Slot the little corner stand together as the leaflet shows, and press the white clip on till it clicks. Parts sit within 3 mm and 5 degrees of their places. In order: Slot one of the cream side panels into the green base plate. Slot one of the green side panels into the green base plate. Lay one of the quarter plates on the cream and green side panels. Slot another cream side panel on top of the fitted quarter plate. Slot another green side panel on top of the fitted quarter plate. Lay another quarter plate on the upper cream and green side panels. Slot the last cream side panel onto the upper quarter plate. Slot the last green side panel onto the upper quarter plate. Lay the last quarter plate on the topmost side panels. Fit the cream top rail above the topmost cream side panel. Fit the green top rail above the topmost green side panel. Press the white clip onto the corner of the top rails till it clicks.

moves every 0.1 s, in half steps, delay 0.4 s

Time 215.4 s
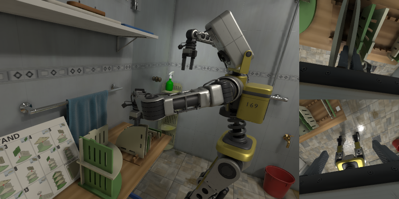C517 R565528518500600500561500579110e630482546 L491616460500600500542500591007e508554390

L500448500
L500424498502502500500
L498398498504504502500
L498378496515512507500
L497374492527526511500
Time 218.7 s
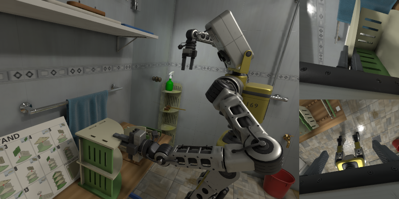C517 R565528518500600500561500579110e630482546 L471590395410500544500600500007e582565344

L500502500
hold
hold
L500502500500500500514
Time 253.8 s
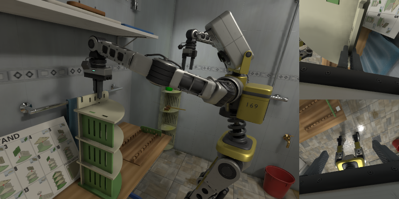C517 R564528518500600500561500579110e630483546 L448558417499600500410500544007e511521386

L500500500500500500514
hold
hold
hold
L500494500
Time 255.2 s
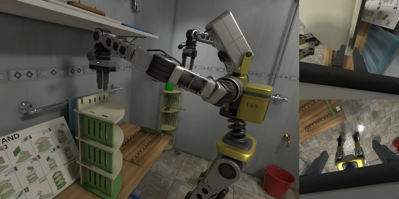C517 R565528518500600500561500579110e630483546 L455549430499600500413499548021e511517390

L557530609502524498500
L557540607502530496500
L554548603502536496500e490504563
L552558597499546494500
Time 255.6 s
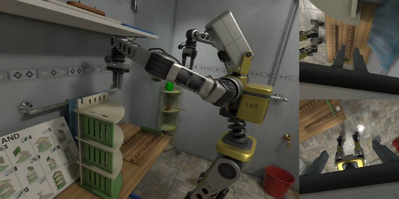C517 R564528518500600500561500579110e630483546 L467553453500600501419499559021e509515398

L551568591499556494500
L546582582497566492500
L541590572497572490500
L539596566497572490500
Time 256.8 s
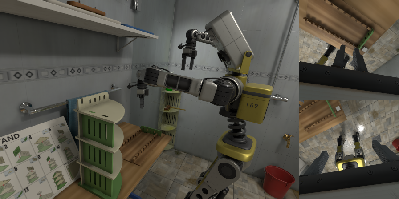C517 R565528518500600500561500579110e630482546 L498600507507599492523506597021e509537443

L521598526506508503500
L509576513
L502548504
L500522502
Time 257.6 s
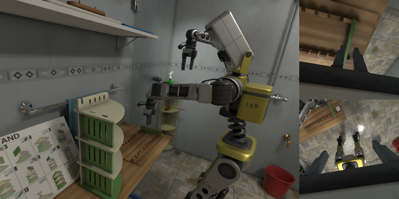C517 R565528518500600500561500579110e630483546 L509636522501600500542500591021e518554456

L498540500
L500548500
L500540500
L502524498
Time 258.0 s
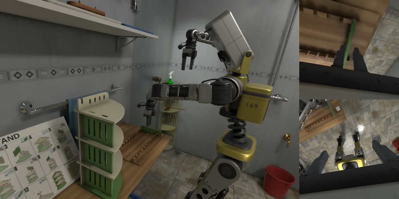C517 R565528518500600500561500579110e630483546 L509637523501600500542499591021e518555456

hold
hold
L498500500
hold
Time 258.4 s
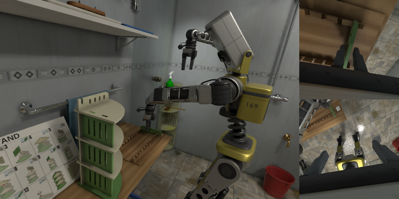C517 R565528518500600500561500579110e630483546 L509646523501600500542499591021e521561458

hold
L502500500500500500479
hold
hold
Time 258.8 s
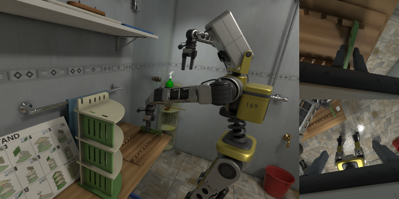C517 R565528518500600500561500579110e630483546 L509646522501600500542499591021e521561458

hold
L498496500
L498472500
L498444498500498502500
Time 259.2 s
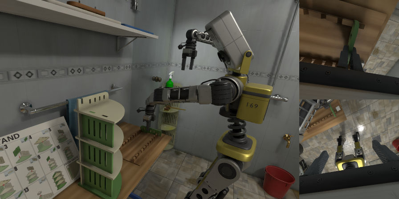C517 R565528518500600500561500579110e630483546 L509646522501600500542499591007e521561458

L492412483495490507500
L484392463489480509500
L476386442483466516500
L468392425480456520500
L463396411476450524500
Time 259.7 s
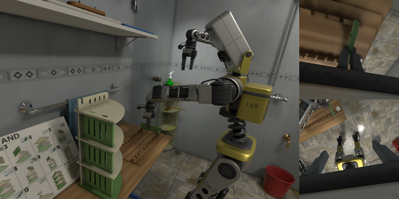C517 R564528518500600500561500579110e630483546 L508635521498600499540501592007e517553455

L462400405474448525500e489422467
L462404401473444527500e495428466
L462404399475442529500
L462406399479442528500
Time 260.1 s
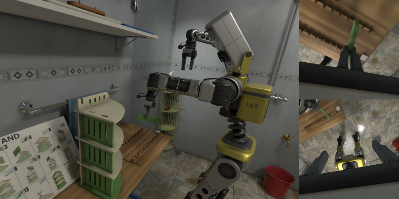C517 R565528518500600500561500579110e630483546 L502612507487598484510517598007e511536446

L462408399483440528500
L460410399489438527500
L460412399495438527500
L460414401505438526500
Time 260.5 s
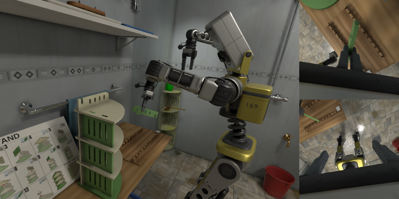C517 R565528518500600500561500579110e630483546 L494591486479590461467531589007e509522438

L460416405513440527500
L459420408521440528500e510466399
L455422408529440529500
L453426408539440530500
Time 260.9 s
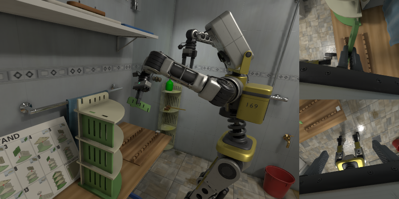C517 R564528518500600500561500579110e630483546 L486573465483585450426522563007e509513422

L451430408545438532500
L450434406545436532500
L452440400543434528500
L457450392538430520500
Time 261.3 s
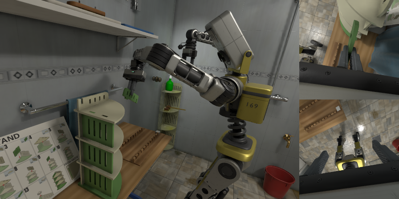C517 R565528518500600500561500579110e630483546 L477556445484591462404494526007e512509399

L460462385535426511500
L468478381528424499500e521524454
L476494378525422487500e515518468
L480506383520426482500e512514479
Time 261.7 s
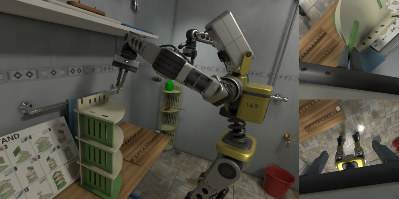C517 R565528518500600500561500579110e630483546 L467543424479596484407475472007e518514377

L484514395518434480500e505506489
L489518427513454485500e505506493
L494520460507474491500
L498512484
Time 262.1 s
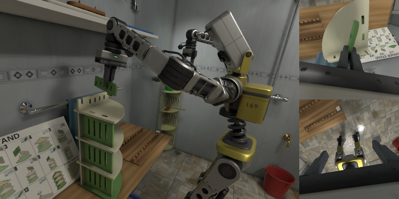C517 R565528518500600500561500579110e630483546 L461541398491600495437491423007e521519369

L500504496
L500500500498500500500
hold
L500500502
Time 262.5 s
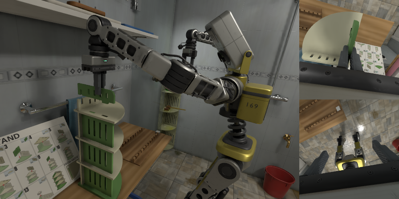C517 R565528518500600500561500579110e630483546 L459545387500600501456501410007e522521368

L500504502
L498520502
L496538500
R500500500 L496542500
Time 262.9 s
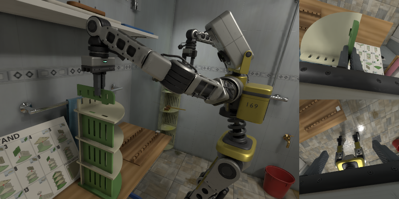C517 R565528518500600500561500579110e630483546 L459545387500600500457500410007e522521368

L498538500
L500530500
L502526500
L500522500
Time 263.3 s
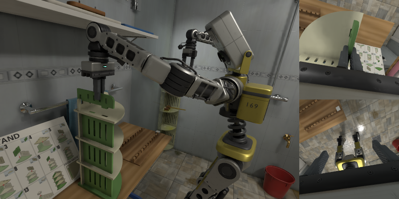C517 R564528518500600500561500579110e630483546 L459551387500600500457500410007e522524367

L500520500
hold
hold
hold
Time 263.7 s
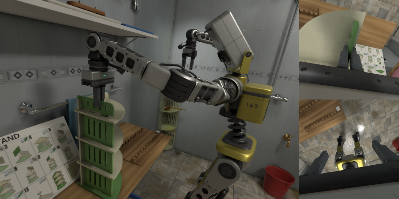C517 R565528518500600500561500579110e630483546 L459557387500600500456500410007e523527365

L500502500500500502539
hold
L498502500500500500500
hold
L500482500
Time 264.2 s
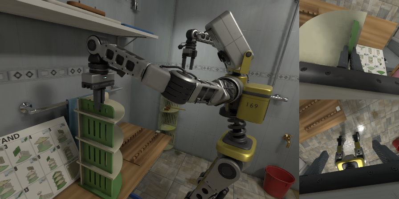C517 R565528518500600500561500579110e630483546 L459558387499600500456500410009e523528364

L502450500
L496430524491504515500
L491434567478510540500
L494458601469518551500e502482504
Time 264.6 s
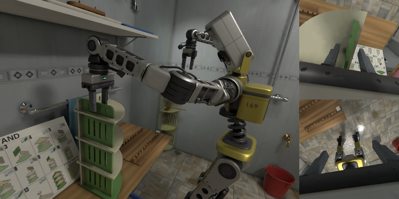C517 R565528518500600500561500579110e630483546 L459557387499600500456500410046e523527365

L508492616468524545500e497482510
L522526618473528529500e488478523
L537550613477528510500e481478534
L547564608482530498500e477474547
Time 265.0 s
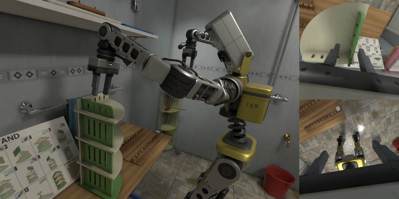C517 R565528518500600500561500579110e630483546 L458545400476596487453477415046e523523367

L555572605483530490500
L558574601484528483500
L558576599486528479500
L560578597488528477500
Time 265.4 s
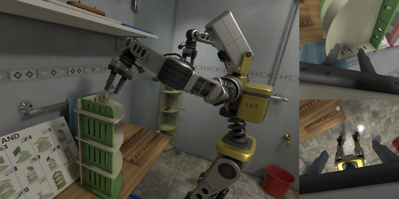C517 R565528518500600500561500579110e630483546 L465553424460589477441456432046e519517373

L560580595488528477500e471492589
L560580595490530477500e475496593
L560580595494530479500e479506595
L562580594498530478500
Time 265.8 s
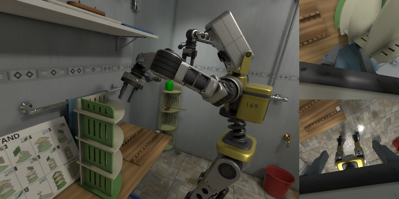C517 R565528518500600500561500579110e630483546 L477569445467591474423459451046e513513389

L560580595502530480500
L558582595504532481500
L558582597508534481500
L558582599514534482500
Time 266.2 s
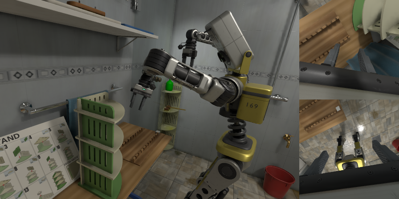C517 R565528518500600500561500579110e630483546 L490586465476594475409470472046e508515410

L558584597520534482500e500550562
L558584597524536483500
L556584599530536483500
L558586599534536482500
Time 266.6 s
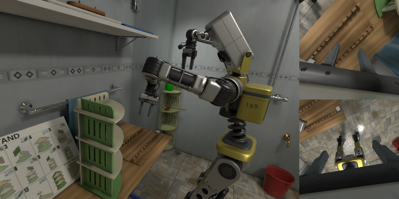C517 R565528518500600500561500579110e630483546 L503604485485598484402484494046e506524427

L556584599536534482500
L554582593534534482500
L551580587533532485500
L539570568527524489500
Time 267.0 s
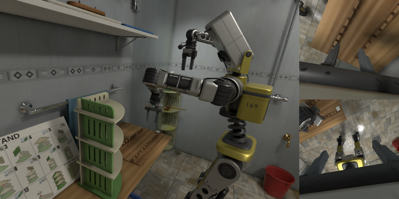C517 R565528518500600500561500579110e630483546 L516622506497600507402495518046e507538438

L522550542517514492500
L506528520510508497500
L501512506
hold
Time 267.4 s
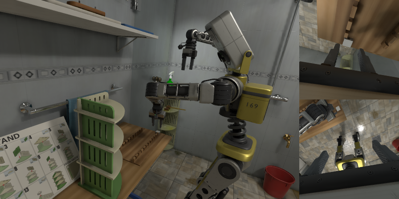C517 R565528519500600500561500579110e630483546 L527639524512595527408500539046e512555445

hold
hold
hold
L498516500
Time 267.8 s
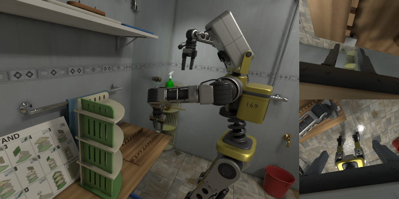C517 R565528518500600500561500579110e630483546 L528643527514594531409500542046e513558446

L498530500
L500534500
L500528500
L500518498
hold
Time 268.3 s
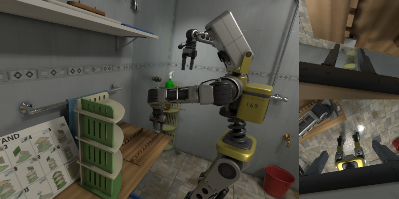C517 R565528518500600500561500579110e630483546 L528646527514594531409500542046e514560446

hold
hold
L500500502500500500460
L500500502500500500460
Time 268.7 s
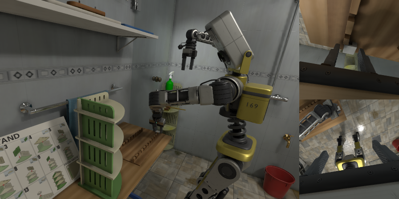C517 R565528518500600500561500579110e630483546 L528650526514594531409500542046e515563447

L500500500500500500471
hold
L500498500
L500488500
L498472498
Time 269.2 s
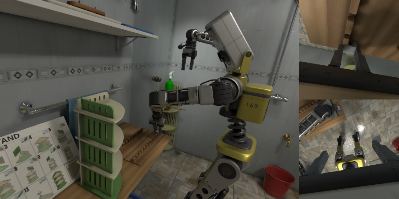C517 R565528518500600500561500579110e630483546 L528650527514594531409500542029e515563447

L491440491500496498500e478456484
L484412478498494498500
L468396461496490496500
L456394446495486494500
L447398435495484494500
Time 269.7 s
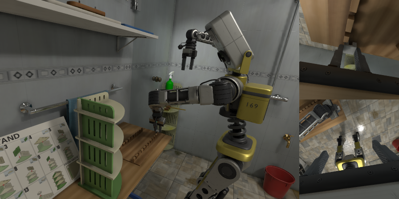C517 R565528518500600500561500579110e630483546 L528646526514594531409500542029e513558445

L443402429493482495500
L440408424491480493500
L438410422493480493500
L438414420493480493500e498456420
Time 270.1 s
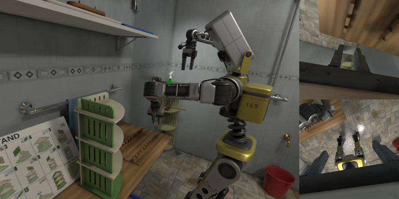C517 R565528518500600500561500579110e630483546 L520624517514594530406503534029e505544432

L436414418493478495500
L437416416495478494500
L439416416496480496500
L439416416498480496500
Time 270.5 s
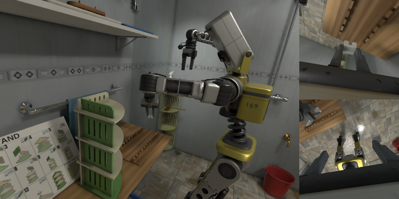C517 R565528518500600500561500579110e630483546 L508605501514595528402508520029e503534414

L439416416500480498500
L441418413500480498500
L443420411502478500500e524484439
L445420411504478500500
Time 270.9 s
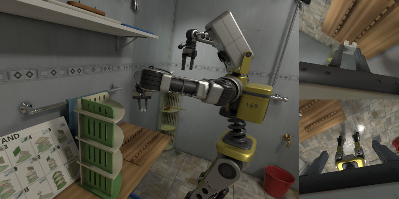C517 R565528518500600500561500579110e630483546 L495586483513595527401512504029e506529397

L447420409504480502500
L444424407504478504500
L442426405504476504500
L440432403504472504500
